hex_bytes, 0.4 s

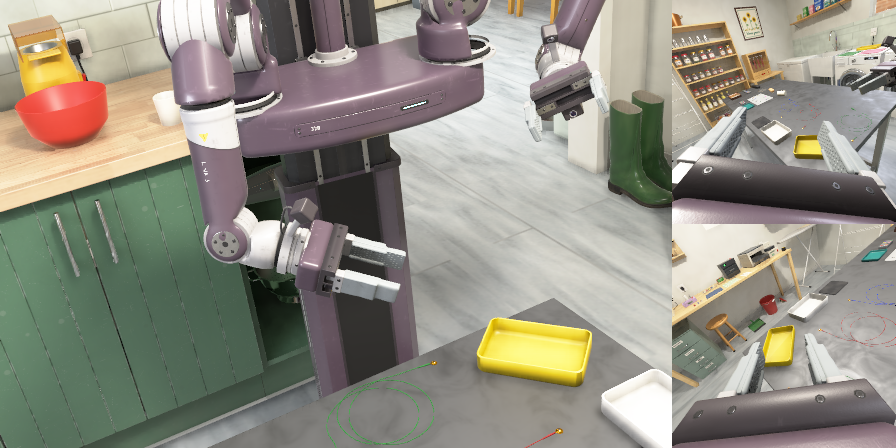R -2 570 883, 93 33 -15, -21 16 -96, 53. L 291 473 1117, -18 7 -98, -90 40 19, 94. Camera 761, -7 48 88, 99 14 0

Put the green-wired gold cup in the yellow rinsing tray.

4AF6F9A34A553FA50B8F0800800800800800800000
